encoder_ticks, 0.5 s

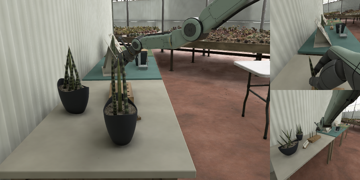R joints 30 47 37 -14 -31 73, 837 -416 155, 66 12 -74, 17 -98 0, 0, tips 20 46 148, 22 69 150, 8 53 82, -13 48 74. Torso joints 765. Base. Camera 360 927 437, 24 -93 -29, -97 -24 -2
2385,2578,2470,1892,1692,2882,0,20,46,148,22,69,150,8,53,82,-13,48,74,765,0,0,2048

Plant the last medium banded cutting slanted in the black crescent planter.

2385,2560,2572,1918,1610,2850,0,21,56,145,23,60,147,8,53,77,-13,50,69,765,0,0,2048
